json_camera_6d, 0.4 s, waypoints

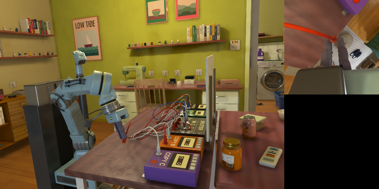R -70 142 725, 38 93 0, 45 -18 -87, 11. Base. Camera 392, -7 -98 -19
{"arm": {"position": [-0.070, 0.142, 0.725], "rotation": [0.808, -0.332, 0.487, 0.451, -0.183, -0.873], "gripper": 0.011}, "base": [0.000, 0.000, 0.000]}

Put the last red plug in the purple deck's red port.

{"arm": {"position": [-0.015, 0.139, 0.694], "rotation": [0.798, -0.591, 0.122, 0.157, 0.008, -0.988], "gripper": 0.000}, "base": [0.000, 0.000, 0.000]}
